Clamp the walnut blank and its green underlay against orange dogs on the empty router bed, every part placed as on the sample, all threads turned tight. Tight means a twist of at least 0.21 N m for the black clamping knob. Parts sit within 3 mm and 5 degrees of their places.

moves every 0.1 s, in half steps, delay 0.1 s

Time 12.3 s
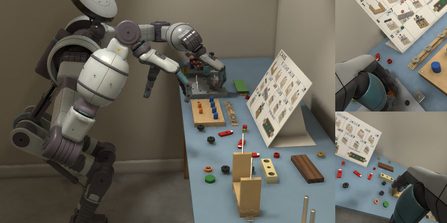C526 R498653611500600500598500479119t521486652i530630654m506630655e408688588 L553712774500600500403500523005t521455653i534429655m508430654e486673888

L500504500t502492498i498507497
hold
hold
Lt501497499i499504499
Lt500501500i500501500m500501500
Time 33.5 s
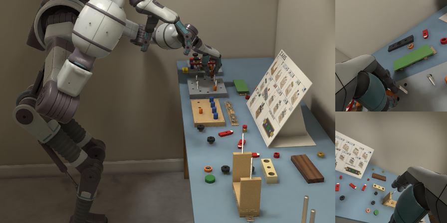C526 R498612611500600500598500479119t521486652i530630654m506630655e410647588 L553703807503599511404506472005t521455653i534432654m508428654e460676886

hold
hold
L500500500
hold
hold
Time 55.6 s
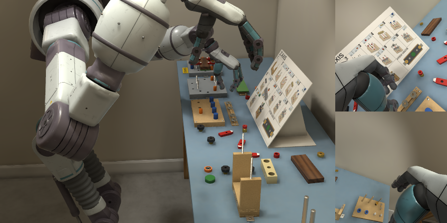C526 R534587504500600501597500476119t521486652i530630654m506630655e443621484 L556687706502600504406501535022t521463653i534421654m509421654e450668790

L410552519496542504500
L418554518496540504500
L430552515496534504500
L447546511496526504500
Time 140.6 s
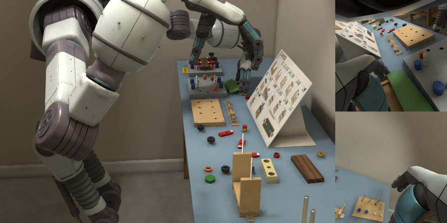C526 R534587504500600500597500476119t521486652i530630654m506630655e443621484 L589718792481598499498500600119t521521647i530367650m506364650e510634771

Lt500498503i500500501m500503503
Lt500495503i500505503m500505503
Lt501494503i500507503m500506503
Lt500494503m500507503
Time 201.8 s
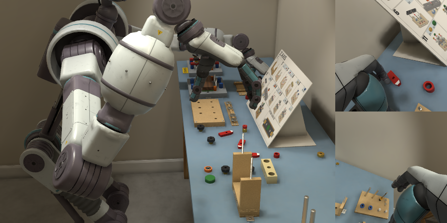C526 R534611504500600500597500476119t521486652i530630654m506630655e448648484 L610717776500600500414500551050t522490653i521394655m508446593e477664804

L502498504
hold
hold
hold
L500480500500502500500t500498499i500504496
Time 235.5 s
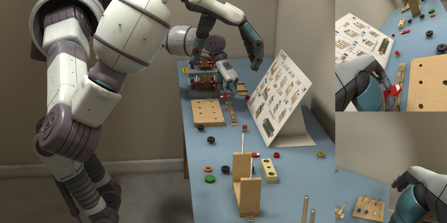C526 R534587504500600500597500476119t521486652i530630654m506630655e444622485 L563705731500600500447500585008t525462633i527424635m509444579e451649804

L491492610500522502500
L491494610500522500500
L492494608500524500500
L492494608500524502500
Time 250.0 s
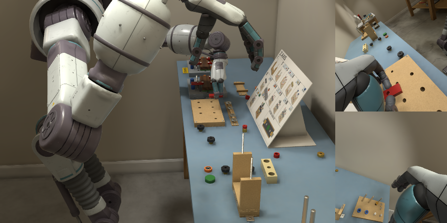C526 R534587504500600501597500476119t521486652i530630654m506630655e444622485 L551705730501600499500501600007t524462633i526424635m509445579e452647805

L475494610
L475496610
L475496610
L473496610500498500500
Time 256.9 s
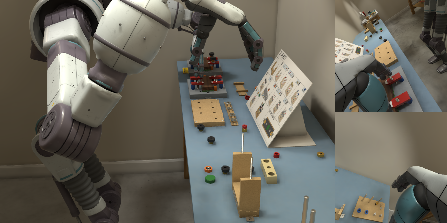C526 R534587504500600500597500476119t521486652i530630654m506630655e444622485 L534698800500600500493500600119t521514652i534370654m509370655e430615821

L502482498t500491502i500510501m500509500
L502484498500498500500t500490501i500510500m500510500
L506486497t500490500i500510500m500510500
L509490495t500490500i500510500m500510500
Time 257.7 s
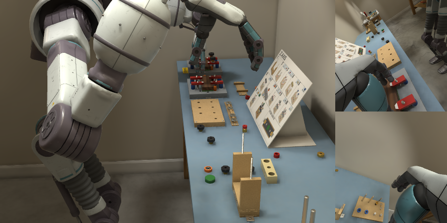C526 R534587504500600500597500476119t521486652i530630654m506630655e444622485 L537693798500600500492500600075t522491654i533397655m509395655e432617821

L526504482500498500500t500491500i500511500m500511500
L530508481t500491500i500511500m500511500e523526490
L532510479t500491500i500506500m500510500
L532510481t500490500i500505500m500506500
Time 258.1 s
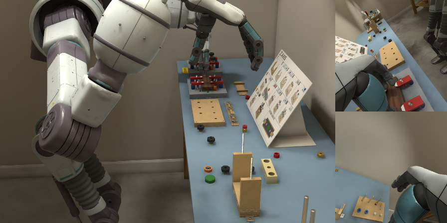C526 R534587504500600500597500476119t521486652i530630654m506630655e444622485 L542695795500600500491500600050t521480654i533411655m509409655e437623818

L532514479500498500500t500500499m500501499
L532518479t500497499i500505499m500504499
L534520477i500501500m500502500
L534520477500498498500t500495500
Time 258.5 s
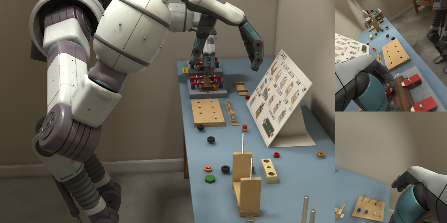C526 R534587504500600500597500476119t521486652i530630654m506630655e444622485 L549698791499600500490500599039t522474653i533416654m509415654e443630815

L532518479t500496500
L528518481t500498500i500501500m500501500
L524518484t500495499i500503499m500503499
L521520486500498500500t500499500i500500499m500499500
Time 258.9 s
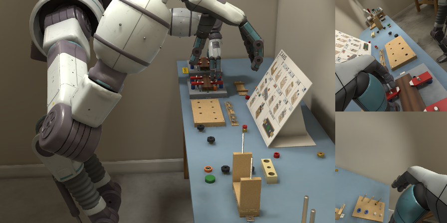C526 R534587504500600500597500476119t521486652i530630654m506630655e444622485 L556701786500600500489500599035t522470653i533416655m509415654e448636812

L521518486i500499500m500499500
L519518488
L515514491
L511514493
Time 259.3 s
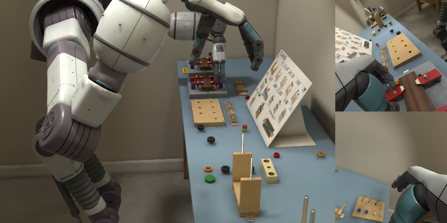C526 R534587504500600500597500476119t521486652i530630654m506630655e444622485 L560705784500600499488501599034t522469653i533415655m509415654e452639809

L509514493
L509512495
L504508496
hold
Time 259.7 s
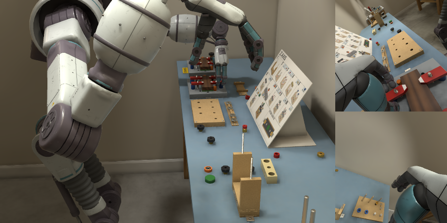C526 R534587504500600500597500476119t521486652i530630654m506630655e444622485 L562708783500600499488501599034t522469653i533415655m509415654e454641807

hold
L500500500
Lt500499500i500502500m500501500
Lt500496500i500505500m500505500
Li500505500
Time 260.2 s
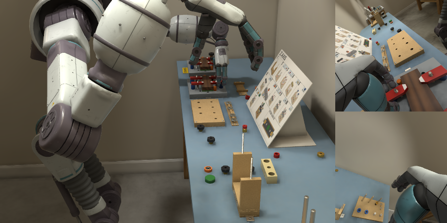C526 R534587504500600500597500476119t521486652i530630654m506630655e444622485 L562708783500600500488500599031t522468653i533417655m509417654e454641807

Lt500496500i500505500m500505500
Lt500497500i500505500m500505500
Lt500497500i500505500m500505500
Lt500497500i500501500m500505500
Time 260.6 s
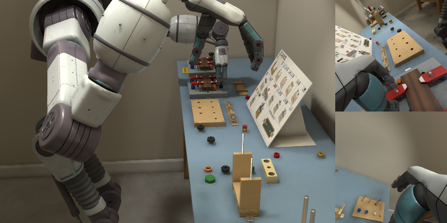C526 R534587504500600500597500476119t521486652i530630654m506630655e444622485 L562708783500600500488501599021t522464653i534423655m509423655e454641807

Lt500501500i500502499m500501500
Lt500498499i500503499m500501499
Lt500496499i500504499
Lm500502499
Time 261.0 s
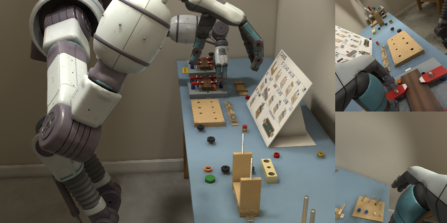C526 R534587504500600500597500476119t521486652i530630654m506630655e444622485 L562708783500600499488501599020t522463653i534423655m509424654e454641807

hold
hold
L500500500500506500500
L500500498500514500500
L500500498500516500500
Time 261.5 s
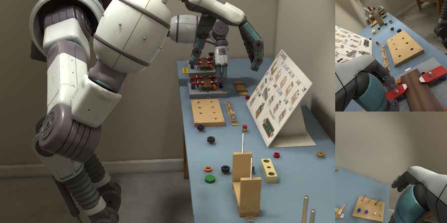C526 R534587504500600500597500476119t521486652i530630654m506630655e444622485 L562708782500600499491501600019t522463653i534423655m509424654e455642807

L500500500500512500500
L500500500
hold
L500500500502502500500
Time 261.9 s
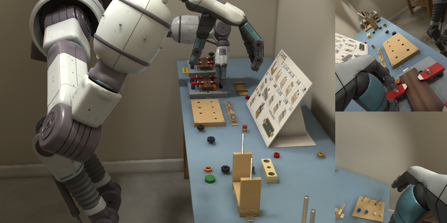C526 R534587504500600500597500476119t521486652i530630654m506630655e444622485 L562708782500600499498501600019t522463653i534424655m509424654e456642806

hold
hold
Lt500498500
Lt500499500i500501500m500501500
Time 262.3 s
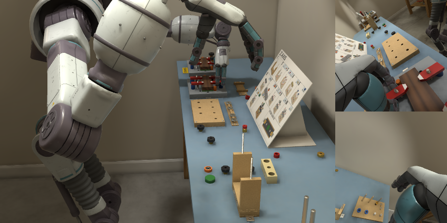C526 R534587504500600500597500476119t521486652i530630654m506630655e444622485 L562708782500600500499500600019t522463653i534423655m509424654e457642806

Lt500501500i500499500m500499500
hold
Lt500501500i500499500m500499500
Lt500501500i500499500m500498500
Lt500503500i500497500m500497500
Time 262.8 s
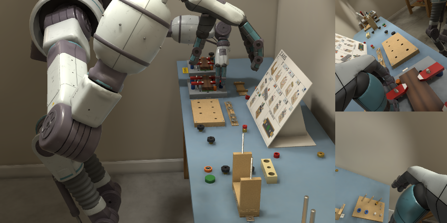C526 R534587504500600500597500476119t521486652i530630654m506630655e444622485 L562708782500600500499500600022t522464653i534422655m509423654e457642806

Lt500506500i500492500m500493500
L500498500t500504500i500494500
hold
Li499499500m500498500
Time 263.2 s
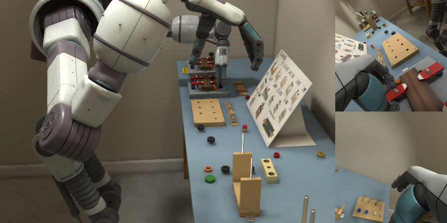C526 R534587504500600500597500476119t521486652i530630654m506630655e444622485 L562708782500600500499500600034t521469653i534415655m509416654e457642806

hold
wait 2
L500498500
L500490500
L500478500
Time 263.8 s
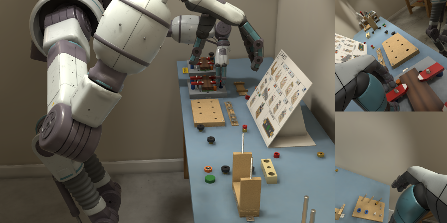C526 R534587504500600500597500476119t521486652i530630654m506630655e444622485 L562707782500600500499500600035t521469653i533414655m509415654e456642806

L500462500
L500454500
L500456502
L500470502
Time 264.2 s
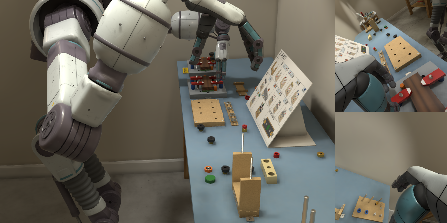C526 R534587504500600500597500476119t521486652i530630654m506630655e444622485 L562699782500600500499500600035t521469653i533414655m509415654e456639808

L500484500
hold
hold
hold
Lt500501500i500498500m500501500
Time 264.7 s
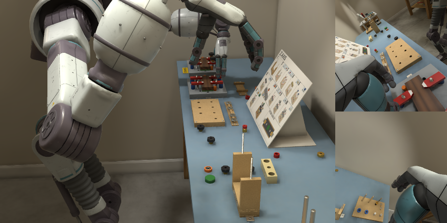C526 R534587504500600500597500476119t521486652i530630654m506630655e444622485 L562697782500600500499500600035t521469653i533414655m509415654e456638808

Lt499510502i498487502m499511493
Lt500523502i496476502m498526473
Lt500535500i490464498m498527454
Lt501529498i491471496m498516453
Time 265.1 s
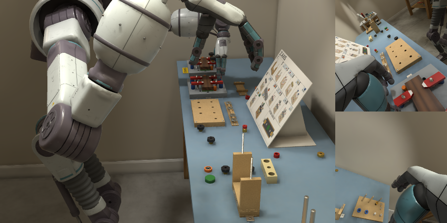C526 R534587504500600500597500476119t521486652i530630654m506630655e444622485 L562697782500600500499500600057t521492655i530389657m507441625e456638808

Lt501520497m500505473
Lt500511498i496494498m502501487
Li499498499m501500494
Lm501500496
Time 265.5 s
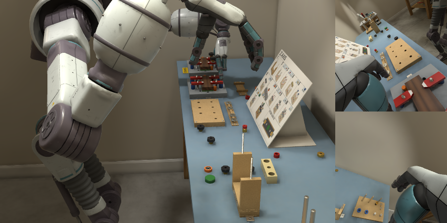C526 R534587504500600500597500476119t521486652i530630654m506630655e444622485 L562697782500600500499500600085t521514652i522371653m508446595e456638808

hold
L500496500t500495501i499501500
L500488500t500491501i499504500
L500480498500498500500t500489501i499506500
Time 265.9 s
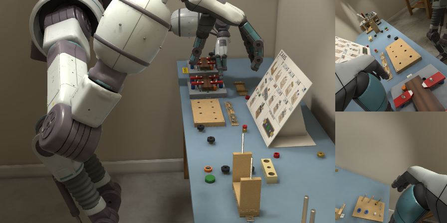C526 R534587504500600500597500476119t521486652i530630654m506630655e444622485 L562696782500600500499500600077t521510652i521380655m508446593e456638808

L500478498t500488501i500506499e499486506
L500482496500494500500i500504498e497486506
L503486490498490500500e493490505
L502490484498488500500t500499498i500504499
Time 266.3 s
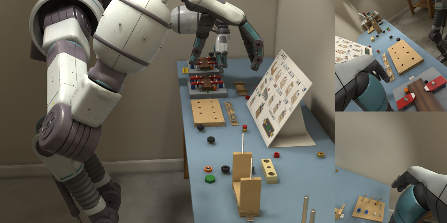C526 R534587504500600500597500476119t521486652i530630654m506630655e444622485 L562692781500600500494500600060t521497654i521388655m508446593e455635810

L502494482500486500500t500495499i500507500
L504496480500482500500t500492500i500510500
L504502474500476500500t500490500i500510500
L505504470500472500500t500489500i500510500
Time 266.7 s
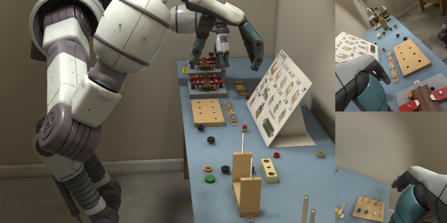C526 R534587504500600500597500476119t521486652i530630654m506630655e444622485 L563691777500600500482500598047t521490653i521399655m508446593e452635811

L505504466500470500500t500490500i500510500
L505508464500470498500t500490500i501511500
L506510462500468498500t500490500i501511500
L506512462498466498500t500490500i501505500
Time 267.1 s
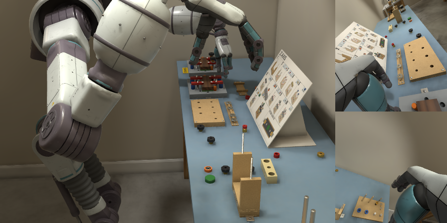C526 R534587504500600500597500476119t521486652i530630654m506630655e444622485 L564693769499600500461499592028t521477653i522412655m508446593e448635812

L506514462498466498500t500491500i501504500
L505516464500466498500t500499499i500504499m500500499
L506518462500466500500t500501500i500501500m500500499
L506518462500468500500t500499500i500501500m500500501
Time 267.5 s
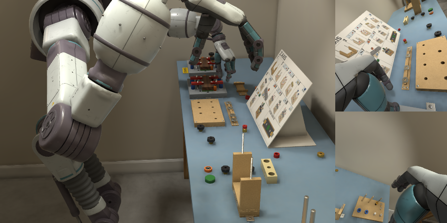C526 R534587504500600500597500476119t521486652i530630654m506630655e444622485 L565696762499600500439500579020t521471653i523416654m509446592e444635813

L506520462500468500500m500500499
L506520462500466498500t500495499i500504499m500500496
L506522462500466498500t500498500i499500500m500500501
L504522462500468498500t500498500i500501500m500500501
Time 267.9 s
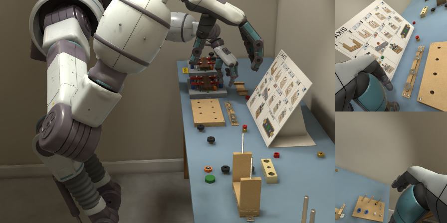C526 R534587504500600500597500476119t521486652i530630654m506630655e444622485 L567700754499600500422500563016t521467653i523418654m509446591e443637812

L505524464502470498500t500501501i500498501m500500502
L505522466500470498500t500499500i500501500e503522490
L505524466500470500500t500501500i500499500e503526486
L505522470500474500500
